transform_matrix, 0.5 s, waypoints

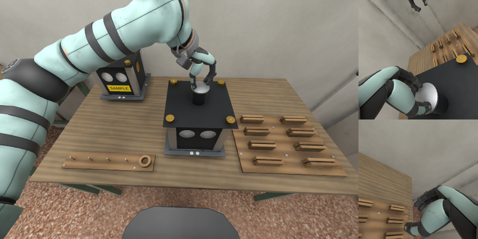R 441 -418 1122, 0 0 -100, 82 -57 0, 36, tips 12 15 104, 17 64 105, 4 64 105. L 495 -52 1056, 0 0 -100, -50 87 0, 32, tips 12 -18 104, 18 -62 105, 3 -63 104. Base. Head 2 42. Camera 172 2 1301, 60 2 -80, 3 -100 -1
right matrix: 0.571 0.821 0.001 0.441 0.821 -0.571 0.000 -0.418 0.001 0.000 -1.000 1.122; gripper: 0.036; thumb: 0.012 0.015 0.104; index: 0.017 0.064 0.105; middle: 0.004 0.064 0.105
left matrix: -0.867 -0.498 0.005 0.495 -0.498 0.867 -0.003 -0.052 -0.003 -0.005 -1.000 1.056; gripper: 0.032; thumb: 0.012 -0.018 0.104; index: 0.018 -0.062 0.105; middle: 0.003 -0.063 0.104
base: 0.000 0.000 0.000
head: 0.033 0.730

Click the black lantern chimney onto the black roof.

right matrix: 0.572 0.820 0.002 0.443 0.820 -0.572 0.003 -0.418 0.004 0.000 -1.000 1.122
left matrix: -0.868 -0.496 0.001 0.496 -0.496 0.868 0.003 -0.052 -0.002 0.002 -1.000 1.065; gripper: 0.067; thumb: 0.013 0.001 0.104; index: 0.018 -0.079 0.105; middle: 0.003 -0.080 0.105
base: 0.000 0.000 0.001
head: 0.035 0.729
